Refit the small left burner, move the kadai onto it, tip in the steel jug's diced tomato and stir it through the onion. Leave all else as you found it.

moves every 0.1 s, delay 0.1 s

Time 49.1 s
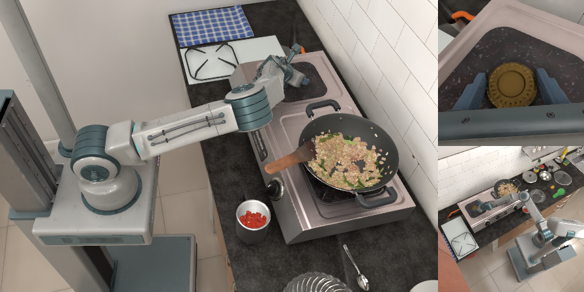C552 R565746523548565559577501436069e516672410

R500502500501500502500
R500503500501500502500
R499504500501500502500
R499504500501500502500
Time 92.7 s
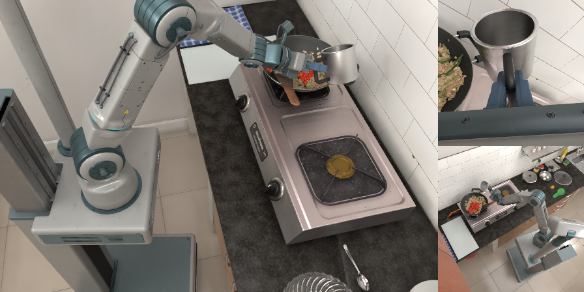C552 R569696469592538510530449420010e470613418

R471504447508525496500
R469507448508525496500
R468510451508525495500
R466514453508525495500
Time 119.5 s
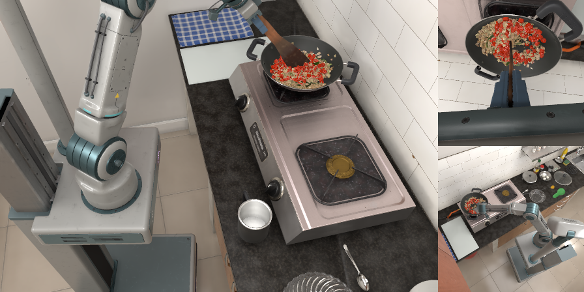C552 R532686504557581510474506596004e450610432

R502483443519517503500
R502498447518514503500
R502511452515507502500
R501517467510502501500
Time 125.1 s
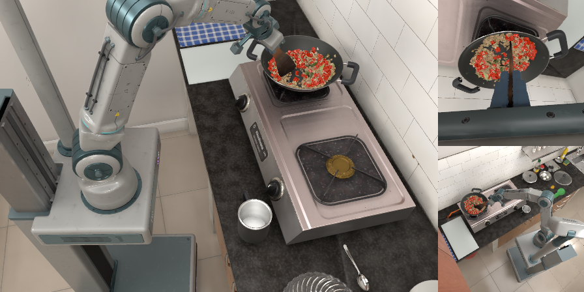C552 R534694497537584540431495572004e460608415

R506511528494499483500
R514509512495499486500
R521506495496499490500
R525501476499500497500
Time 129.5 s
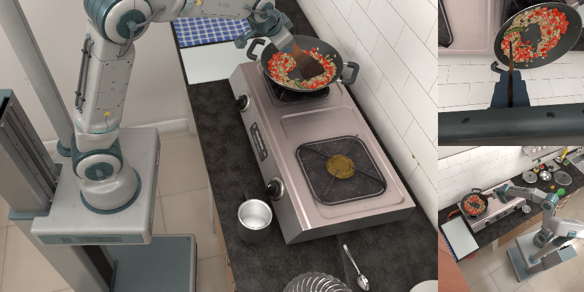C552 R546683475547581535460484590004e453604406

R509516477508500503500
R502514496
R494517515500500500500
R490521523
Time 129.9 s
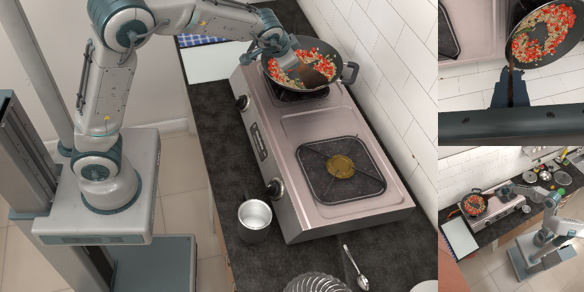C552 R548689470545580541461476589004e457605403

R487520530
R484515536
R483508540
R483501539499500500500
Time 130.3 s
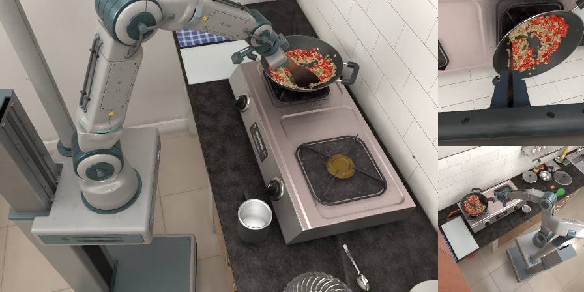C552 R541696486545580540461477589004e458606412

R485488537496500499500
R485475534493498497500
R484468521493489495500
R484470505493481493500
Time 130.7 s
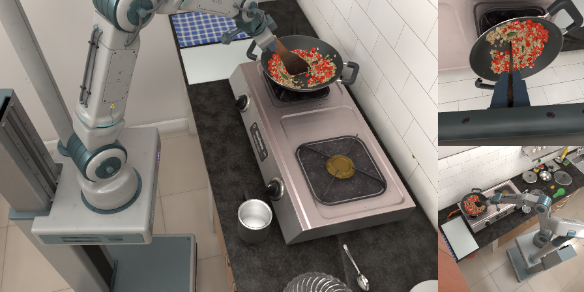C552 R534688500546581536455486588004e452606419

R485481497493477493500
R485493499493476493500
R487500502492477493500
R488499501492477493500
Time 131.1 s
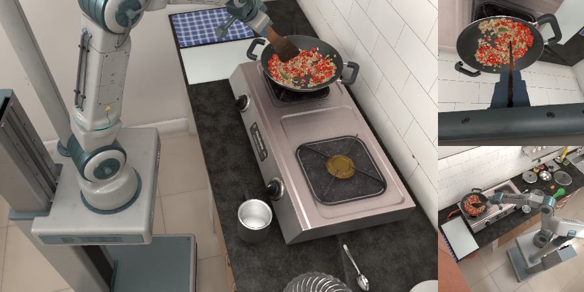C552 R528683499542580542427502569004e450604413

R488496501493477494500
R487494504493478493500
R478504511493486491500
R471515515494495490500
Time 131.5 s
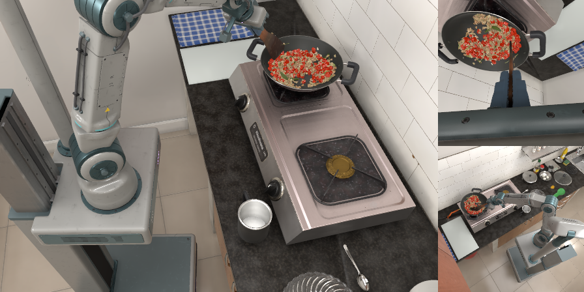C552 R523682500538581545412516545004e448603411

R479516511496500493500
R496513502
R513517493500500500500
R522522488
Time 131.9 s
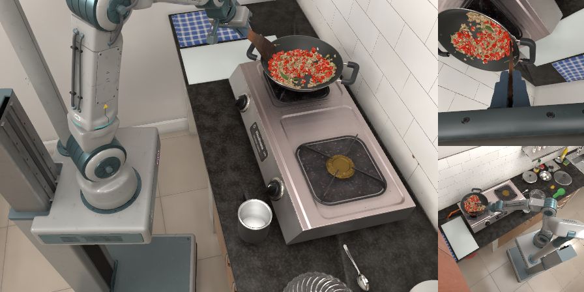C552 R517688503544580542413525543004e447604415

R529520484
R535515480
R539508479
R539502479499501501500
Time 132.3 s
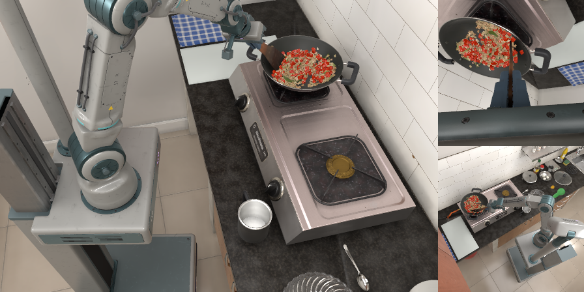C552 R530696497543579544413524542004e457606413

R537488480501501504500
R537474480503501506500
R541466478505501508500
R544467477506501510500
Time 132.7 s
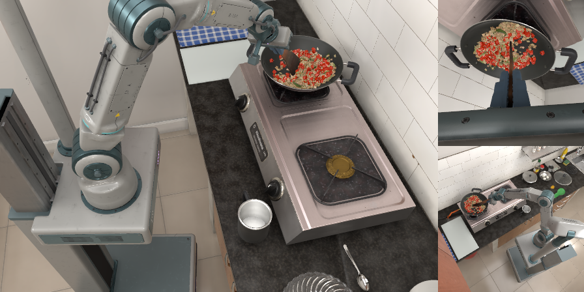C552 R548687487535582546411514543004e468610405

R547479476507501511500
R548492476507500511500
R548498475506500511500
R546498476506501511500
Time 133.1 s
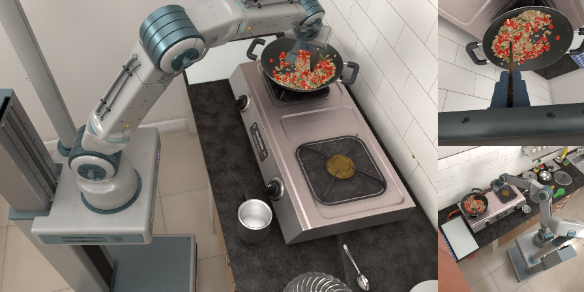C552 R569682477520582553410494544004e485620398

R541506478506501510500
R534516482506500509500
R519517490
R503513499
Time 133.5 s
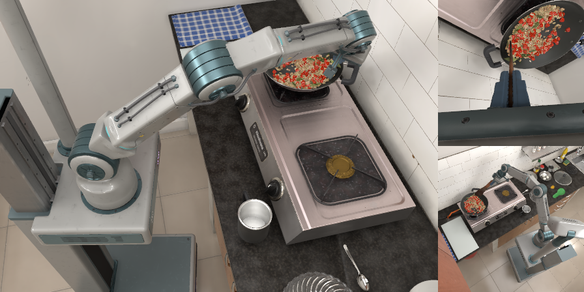C552 R583686470510581558412480543004e499635396

R487514507
R478519511500500500500
R471519515500500501500
R464514518
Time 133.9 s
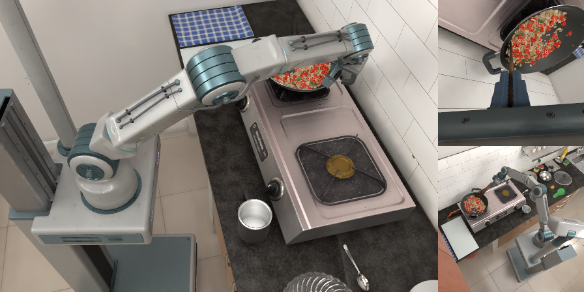C552 R578693473511580559412480544004e495630395

R460507521
R461501521
R464488519499498499500
R469477516497499496500
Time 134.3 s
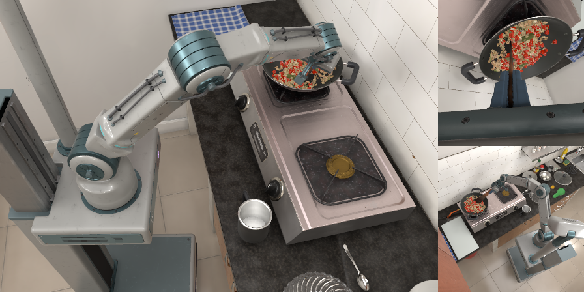C552 R560694482513581558412482544004e486621396

R480481510498499497500
hold
R502500499
hold
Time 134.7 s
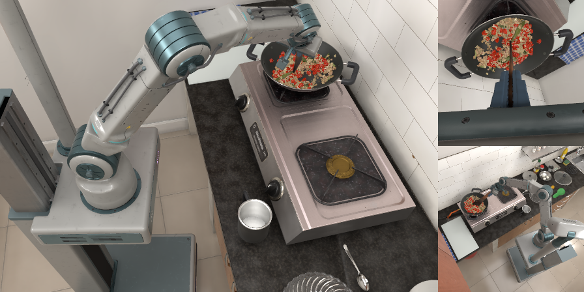C552 R555690485514582556411485544004e481617398

hold
hold
hold
hold
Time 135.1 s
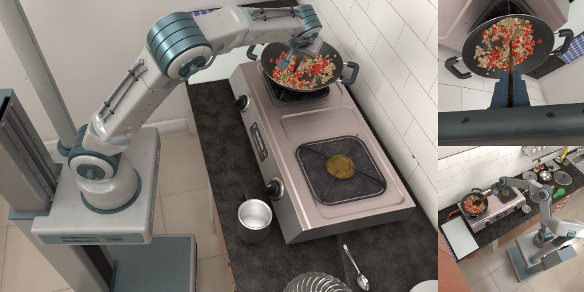C552 R555689484514581556411485544004e481617398

hold
hold
R488487497500512499500
R476476494500524499500
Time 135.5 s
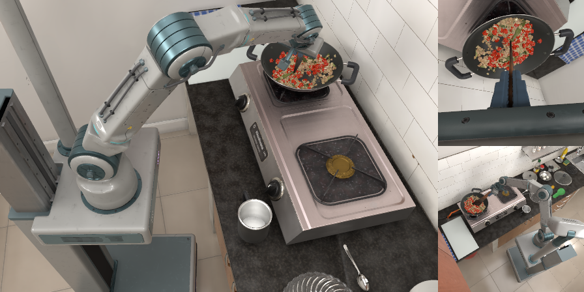C552 R555689484515581556412485546004e477615398

R467479495499528499500
R469493499499528500500
R475501503499528501500
R476500506499528501500
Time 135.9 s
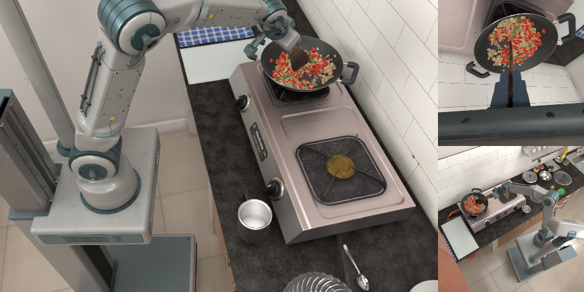C552 R542683482538581545438486577004e455604405

R478499508499528500500
R481499509499528499500
R485498511500528499500
R488494513500528499500
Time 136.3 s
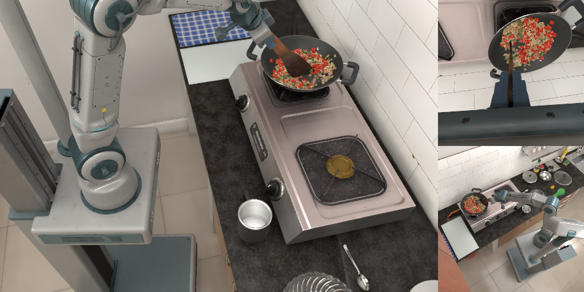C552 R532682486553582523479486597004e446603413

R492501498504520499500
R497513476510509500500
R500517472509502500500
R500513487504500500500
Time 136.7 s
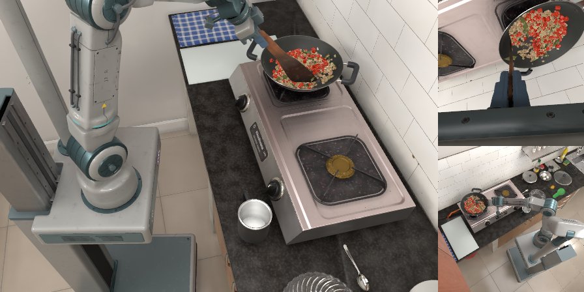C552 R530685482557580520497478597004e443602411

R500516510
R500521523
R500520530
R500516537
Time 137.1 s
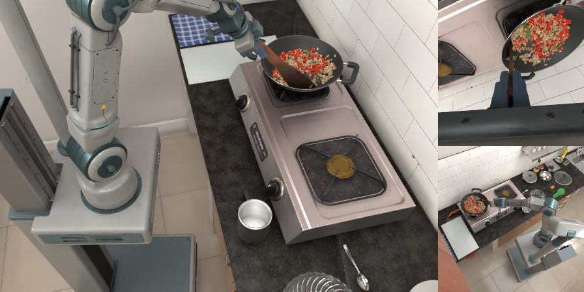C552 R530693486556580521497477597004e447604418

R499510542
R498505543e515513523
R498492541498499501500
R499478539495499501500
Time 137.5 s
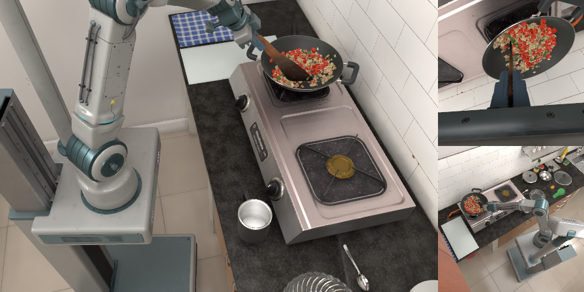C552 R529696503557580519498479598004e453610429

R494470542490492499500
R488468544485483497500
R484475545482478496500
R484485545481477497500
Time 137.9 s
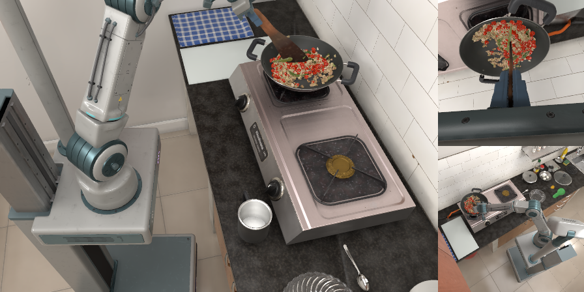C552 R524682524557581513477501597004e456616439

R485501543484483497500
R486513539488493496500
R490517525492499496500
R497514508497500498500
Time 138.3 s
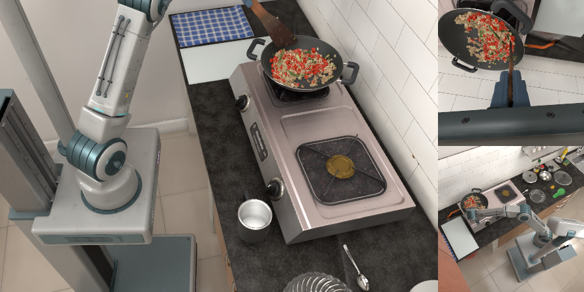C552 R518685539559581506463520591004e457627455

R504514490
R508518478
R511519471
R514516464
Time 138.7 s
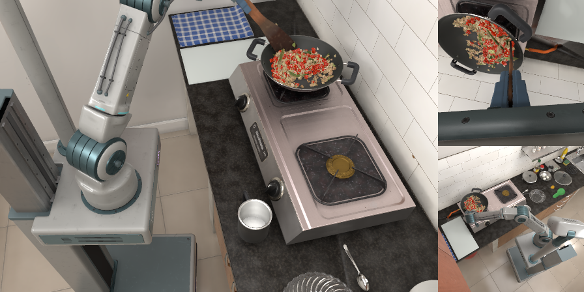C552 R521693533560580506463521591004e458624450

R515510460
R516504458
R515492461500501501500
R514478464504501502500
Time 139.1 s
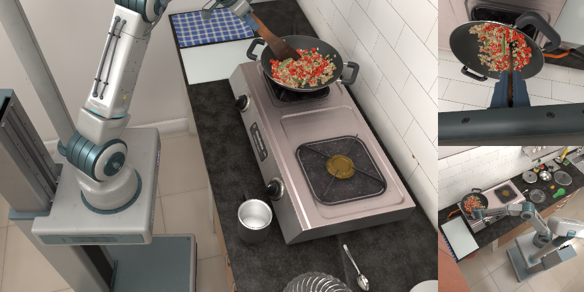C552 R528695517559581507462519591004e458616439

R520468463506495504500
R530465459505486505500
R538474458505480506500
R542488460506478506500
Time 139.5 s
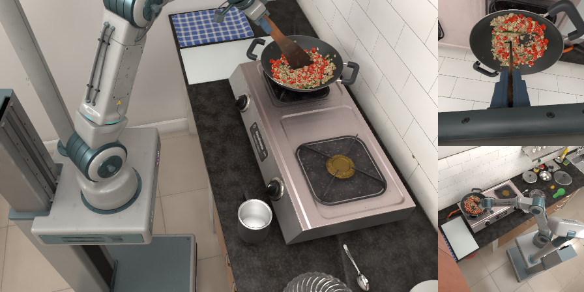C552 R538683502552583520450510586004e459609420

R544497463506478505500
R546500464506478505500e542513458
R549500465506478505500
R551501466506478505500
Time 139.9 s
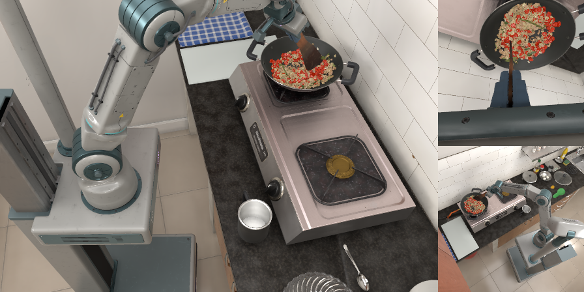C552 R560681485532584543422498563004e477614403

R551501471506478505500
R551500475506479504500
R548506477506485505500
R541515481505493508500
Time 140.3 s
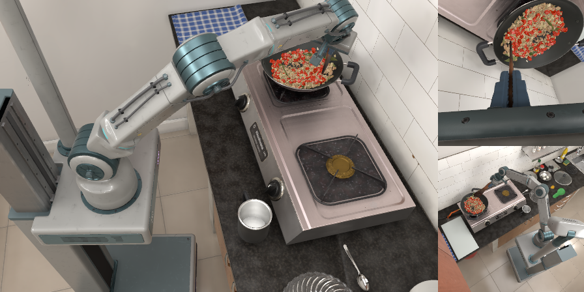C552 R582682474511582557408487537004e500636395

R526518489503499507500
R510515497
R493512503
R481517507
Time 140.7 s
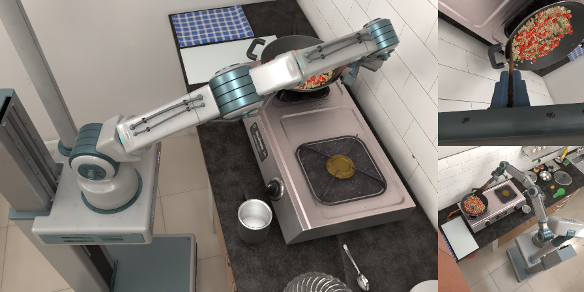C552 R587689472505581559409480535004e507645397

R472519512
R466516515
R461509515500499500500
R460504516
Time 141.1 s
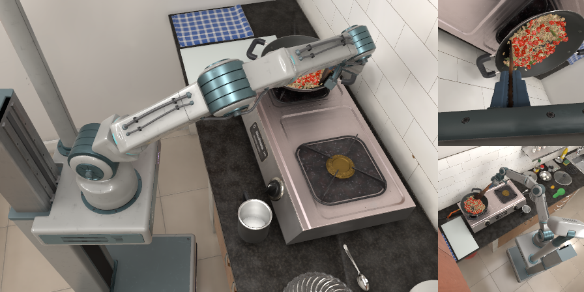C552 R576696477507581559409481537004e499635392

R461493516499498500500
R463480516498498497500
R473478511498499497500
R488488504499499499500
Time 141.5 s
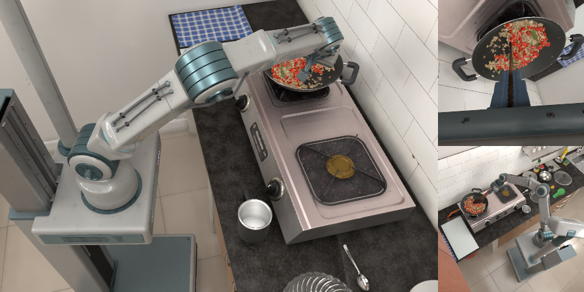C552 R560691483510581557408486536004e489624393

hold
hold
hold
R499499500
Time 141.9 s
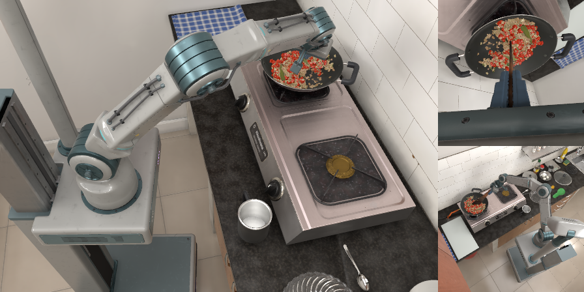C552 R559689483510582557408486536004e489623393

R500500500
R500500500501500500500
hold
hold
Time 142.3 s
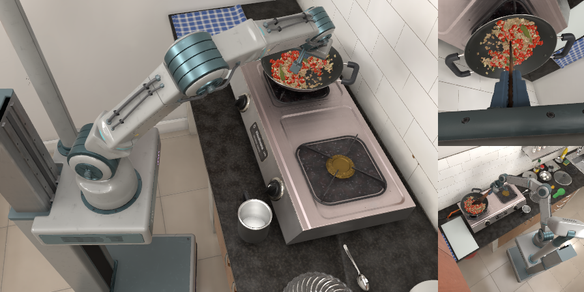C552 R559690483510581557408486536004e489623392

R489489502499497496500
R474476504498493491500
R462476505497490488500
R459488506497489488500
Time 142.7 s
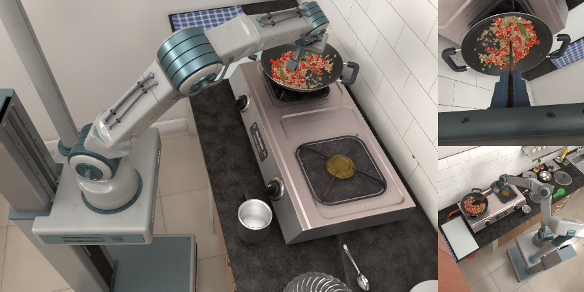C552 R551683484514581557405495530004e479616392

R460496507497490488500
R459496508497490488500
R457501507497493488500
R458513507498497488500
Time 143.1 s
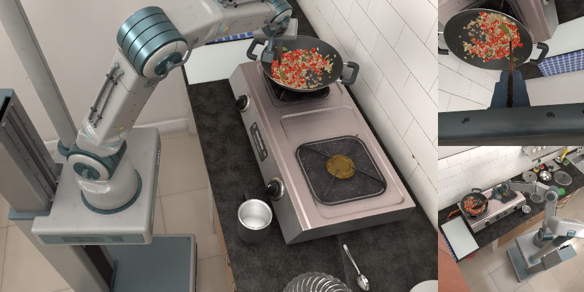C552 R531682487522581555402517514004e464607392

R472517505498499492500
R490514502
R510516498500500500500
R522521496
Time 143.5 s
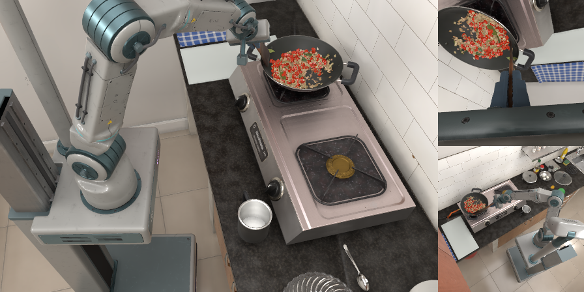C552 R525689488527580554404524513004e459605394

R531520495
R538517494
R542511492
R543505491
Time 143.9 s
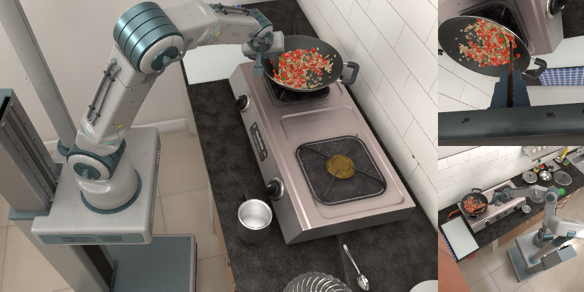C552 R538696486526579555403523512004e474613392

R541492492499502501500
R538478493500502504500
R515469506501510504500
R484469524501521502500
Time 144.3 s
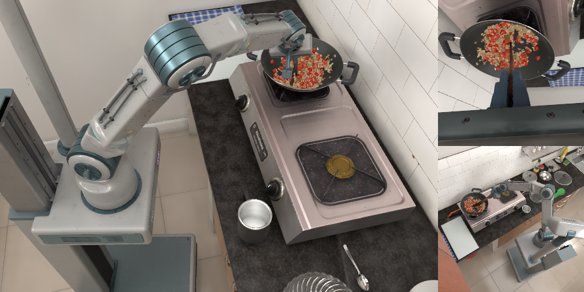C552 R555691484523581554403517515004e480617393

R463477537500526500500
R463489538500525500500
R471498535500524500500
R474500536501524500500
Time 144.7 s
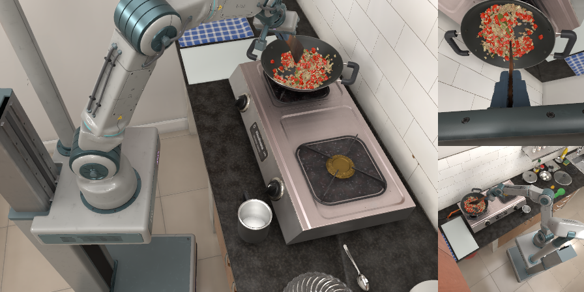C552 R540683499541581542416516552004e462608412

R472498540501524500500
R473498544501525500500e489508541
R474499549501527500500
R475498554501529500500
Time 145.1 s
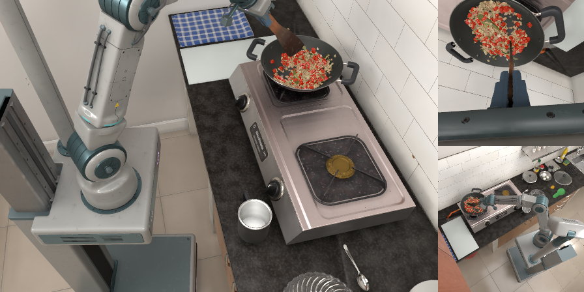C552 R530682515552581528437514576004e456611430

R476495557501529500500
R480501552498520499500
R484513542494508497500
R491517525494501497500
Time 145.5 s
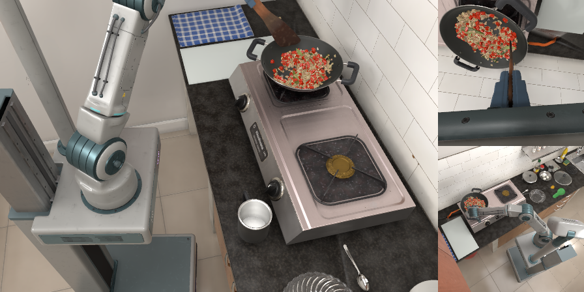C552 R519684539559581505466519592004e456626455

R497513508
R503513490
R507518478
R510520470
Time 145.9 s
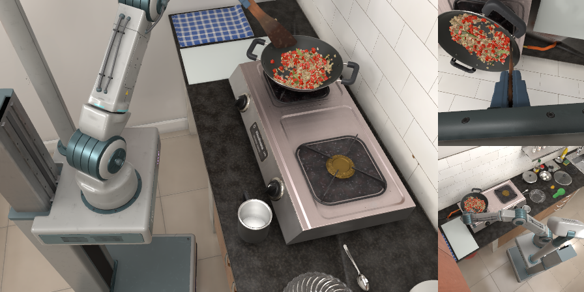C552 R520691538560580504466521592004e456627455

R512516465
R514509460
R514503459
R513491461502501501500
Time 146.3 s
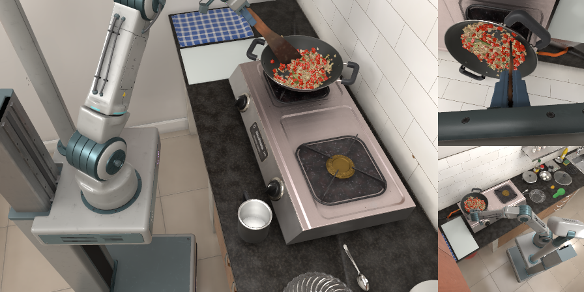C552 R525695524560580505466520592004e456619445

R512479464505501502500
R508479475504501502500
R504490489
R501499500
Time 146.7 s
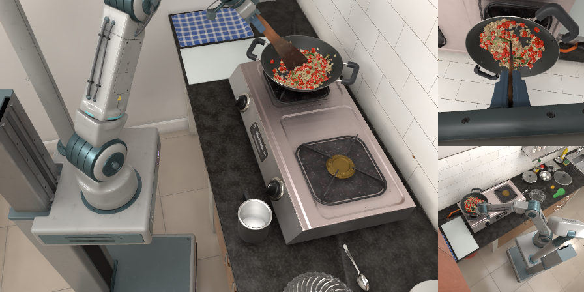C552 R530689511558581509466514593004e455613435

hold
hold
hold
hold
